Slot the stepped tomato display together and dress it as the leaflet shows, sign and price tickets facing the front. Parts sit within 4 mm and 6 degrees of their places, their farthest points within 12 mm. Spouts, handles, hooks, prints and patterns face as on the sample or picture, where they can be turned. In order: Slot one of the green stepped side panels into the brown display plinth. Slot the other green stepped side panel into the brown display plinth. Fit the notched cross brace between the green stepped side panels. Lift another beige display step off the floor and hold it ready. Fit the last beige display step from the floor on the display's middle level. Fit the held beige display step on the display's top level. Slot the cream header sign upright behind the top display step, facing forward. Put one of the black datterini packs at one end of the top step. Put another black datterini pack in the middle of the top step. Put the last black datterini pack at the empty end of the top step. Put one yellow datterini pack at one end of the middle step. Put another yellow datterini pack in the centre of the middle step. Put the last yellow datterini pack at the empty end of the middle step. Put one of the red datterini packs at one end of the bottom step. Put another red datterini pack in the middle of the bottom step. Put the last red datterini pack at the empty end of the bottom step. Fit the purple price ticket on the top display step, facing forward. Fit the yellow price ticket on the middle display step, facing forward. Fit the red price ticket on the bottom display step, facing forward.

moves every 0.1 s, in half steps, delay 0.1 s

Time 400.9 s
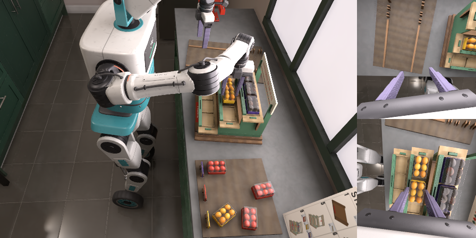C552 R568709447500600500600500494050e526629386 L540699528500600501521500402086e492647583

hold
hold
hold
hold
R500508500498500501500
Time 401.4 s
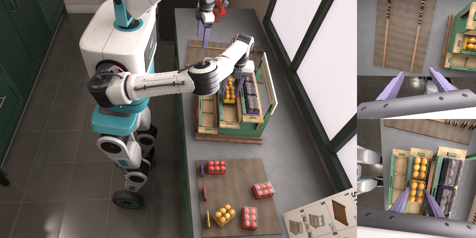C552 R568709447500600500600500494050e526629386 L540699528500600500521500402086e492647583

R500518500
R500524500
R502524499
R502520499
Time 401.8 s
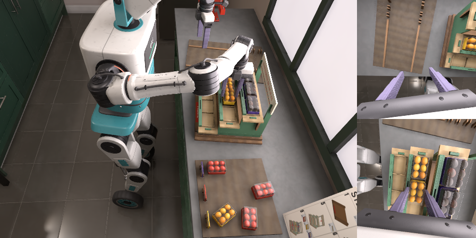C552 R568713447500600499600500494050e527632387 L540699528500600500521500402086e492647583

R502512499
hold
hold
R500502500500500500507
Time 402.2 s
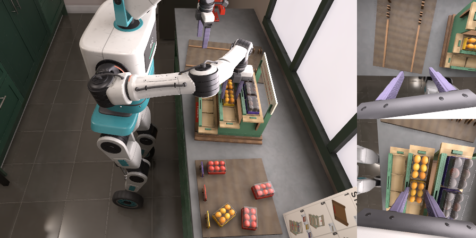C552 R568715447500600500600500494050e527632387 L540698528500600500521500402086e492647583

hold
hold
hold
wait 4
R500486500
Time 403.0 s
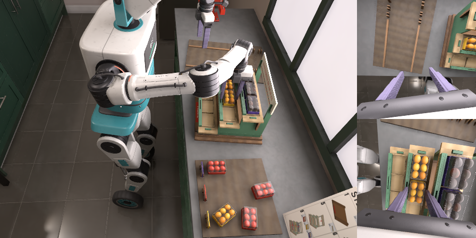C552 R568715447500600499600500494057e527632387 L540699528500600500521500402086e492647583

R500472500
R498452494
R496438487
R490442465500498500500
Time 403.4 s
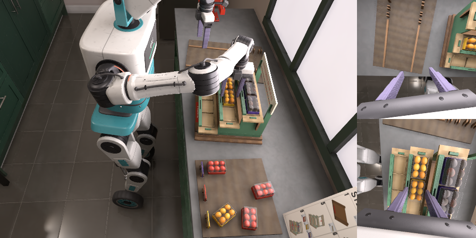C552 R568707446500600499600500494057e525627385 L540699528500600500521500402086e492647583

R484456444498494501500
R480476421500484500500
R475494405501472502506
R473506397499456502500
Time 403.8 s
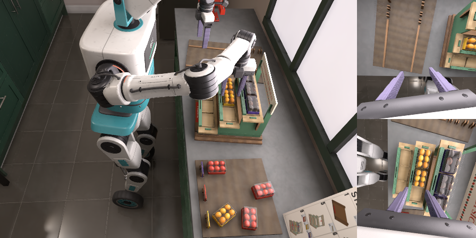C552 R564699432501600499600499503057e521623368 L540699528500600500521500402086e492647583

R475514397498442501500
R477520396500434500500
R479522396501432502500e456516417
R483522395499430502500
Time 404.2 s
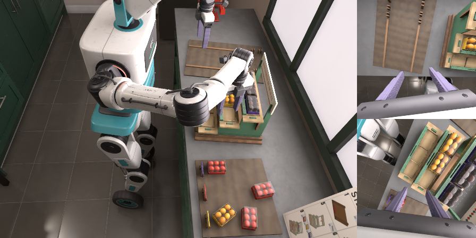C552 R559703409501600500589499547063e512626348 L540699528500600500521500402086e492647583

R485522396498430501500
R485524396498430501500
R487524396498428501500
R489526395498428501500
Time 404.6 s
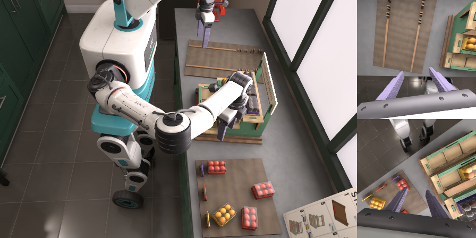C552 R555708386501600500552500585063e500632332 L540699528500600500521500402086e492647583

R491526394500428500500
R494528396501428502500e447518461
R495530395498428501500
R498530397498430501500
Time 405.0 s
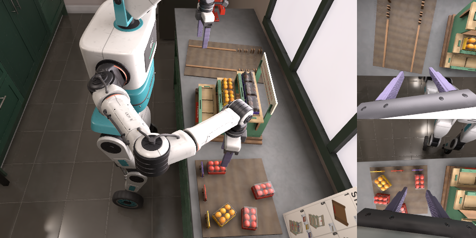C552 R553714362500600500500500600063e488637323 L540698527500600500521500402086e492646583

R498532399500430500500
R502534398500438500500
R505534399498448501500
R504530410498464499500
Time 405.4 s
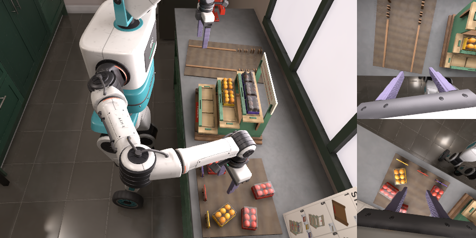C552 R553721339500600501453499588063e482642319 L540698527500600500521500402086e492646583

R504526424499478498500
R503520445
R503512468498498501500
R503504487
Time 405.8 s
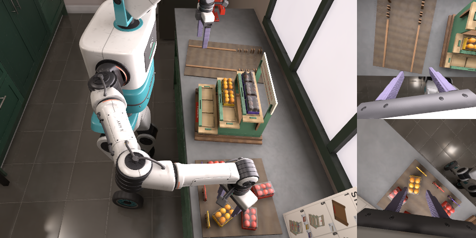C552 R554727324500600501441499581063e481645319 L540698527500600500521500402086e492646583

R501502496
hold
hold
hold
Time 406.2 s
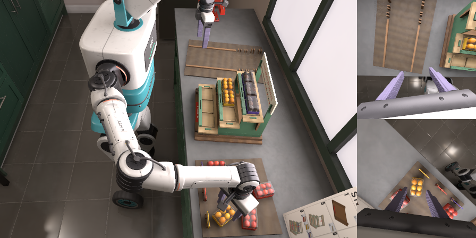C552 R554727323500600500441500581063e481645319 L540699528500600500521500402086e492646583

R501508502
R498520501e502498501
R498536501
R500546500
R499548498
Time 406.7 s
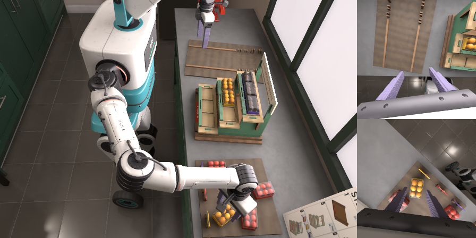C552 R554733324500600500441500581063e482646319 L540698528500600500521500402086e492646583

R499540498500500500497
R500526500500500500496
R500512500
R500504500499500498497
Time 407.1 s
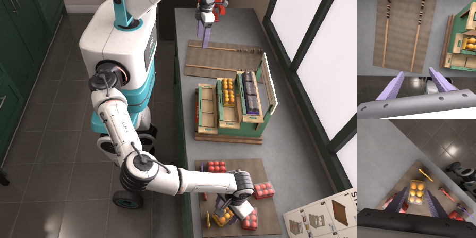C552 R554740323500600500441500581059e483648320 L540699527500600500521500402086e492646583

hold
R500500500500500500497
hold
R500500500500500500497
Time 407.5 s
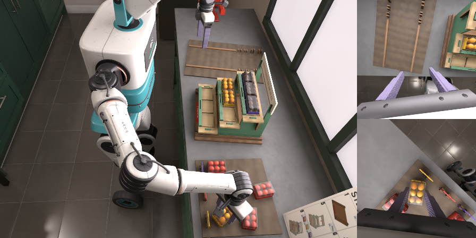C552 R554741323500600500441500581053e483648320 L540698528500600500521500402086e492646583

hold
R500500500500500500497
hold
hold
R500500500500500500496
R500500500500500500508
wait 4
R500494500
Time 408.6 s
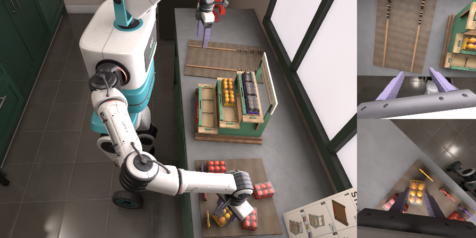C552 R554741323500600500441500580050e483648320 L540699528500600500521500402086e492646583

R501484502
R499464504
R499446511500498500500
R497436526501494502500
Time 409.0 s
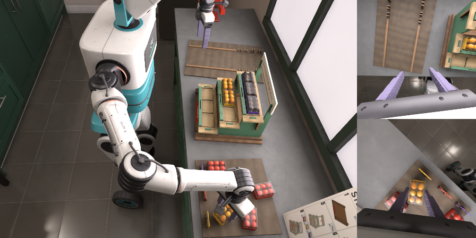C552 R554733324501600500440501580050e481646319 L540698527500600500521500402086e492646583

R497434547501488502500
R497444569500482500500
R495456587500480500500e510480506
R496464597501476502500e517478510
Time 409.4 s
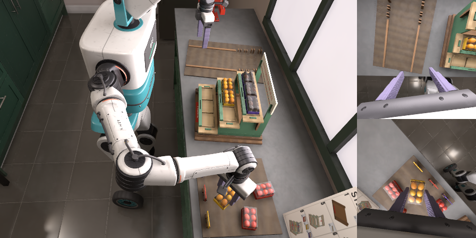C552 R553721339501600499431501572050e481642319 L540698527500600501521500402086e492646583

R497468601502474501500e529484515
R500474604502476501500e535482519
R504478603502476499500
R508478604500474500500
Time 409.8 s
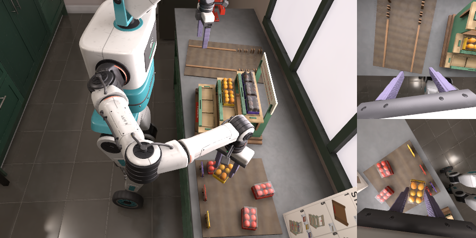C552 R553715361500600500418500558050e489638324 L540699528500600501521501402086e492646583

R509476606500474500500
R510480603500474500500
R514480602502474499500
R519480603502476501500
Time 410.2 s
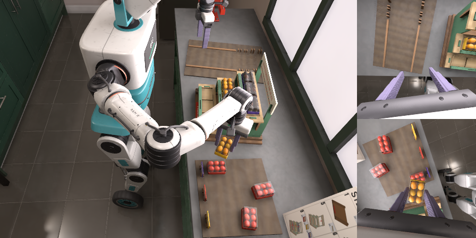C552 R556710385500600499408500540050e502635333 L540698528500600501521501402086e492646583

R520480602502476499500e557482563
R522480602502476499500e554484568
R526482601502476499500e552488573
R528492598500476500500
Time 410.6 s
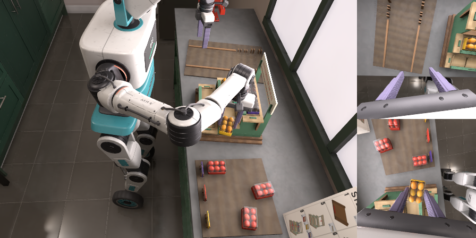C552 R561706407499600500402499522050e514631349 L540698528500600501521501402086e492646583

R526502592499476498500
R524510578501480498500
R521514559502486499500
R512514534502492499500
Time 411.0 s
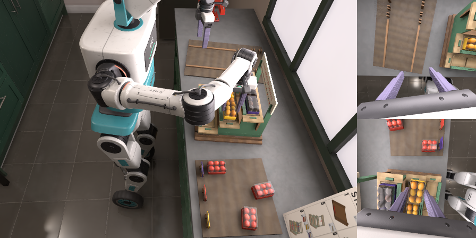C552 R566708425499600500400499507050e522633364 L540699528500600501521501402086e492646583

R504510515
R502504506
hold
R502500499
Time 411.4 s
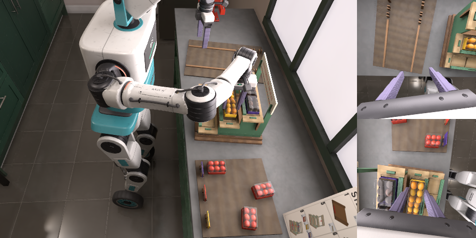C552 R567709427500600501400500506050e523634366 L540699528500600500521500402086e492646583

hold
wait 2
R500508500
R500518500
R499524498
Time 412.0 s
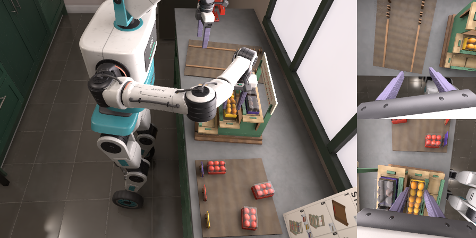C552 R567710427500600501400500506050e523635366 L540699528500600500521500402086e492646583

R499524498
R500518500
R500510500
R500504500
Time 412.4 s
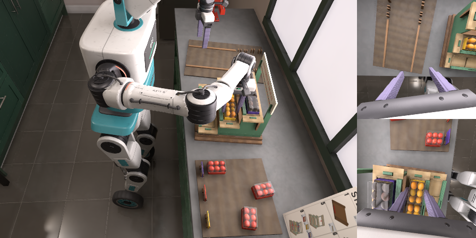C552 R567715427500600501400500506050e524637366 L540699528500600500521500402086e492646583

hold
hold
R500502500500500500510
R500502500500500500507
hold
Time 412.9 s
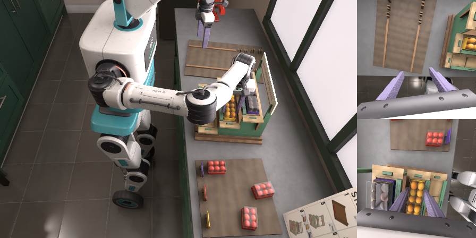C552 R567715427500600500400500506054e524637366 L540699528500600500521500402086e492646583

hold
hold
hold
hold
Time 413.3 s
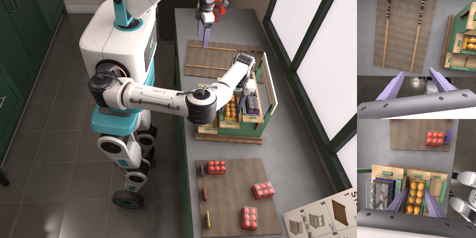C552 R567715427500600500400500506057e524637366 L540699528500600500521500402086e492646583

hold
R500488500
R500472500
R499452496500502500500
R497440488500508500500
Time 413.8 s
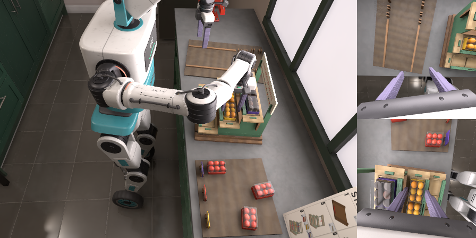C552 R567709426500600500400500507057e523634365 L540699528500600500521500402086e492646583

R492444471500522500500
R487458454498536501506
R482486435501552502500
R477514419501562502500e465496433
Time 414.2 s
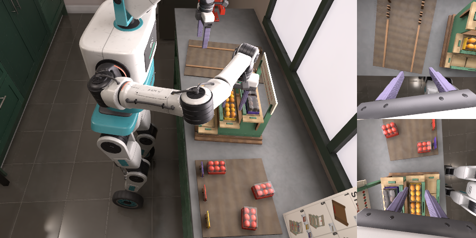C552 R564700417500600500406500533057e518630357 L540699528500600500521500402086e492646583

R476536413500566500500e460502432
R476546413500568500500
R476554413501568502500
R474558414499568502500
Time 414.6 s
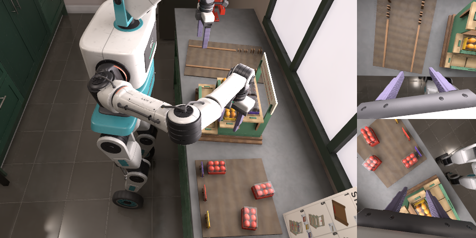C552 R559710397500600501434500576063e509632341 L540698528500600500521500402086e492647583

R474558414498568501500
R476556415500566500500
R478550423500560500500
R482542436498550501500
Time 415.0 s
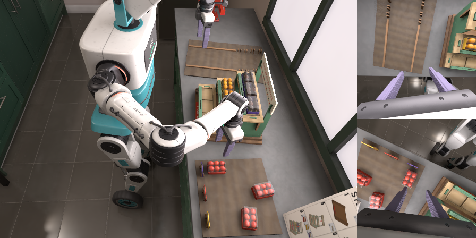C552 R553722379500600500479500598063e498638330 L540698527500600500521500402086e492647583

R488528458498534501500
R493516475500518500500e487498491
R497508488500508500500e495494497
Re500498500
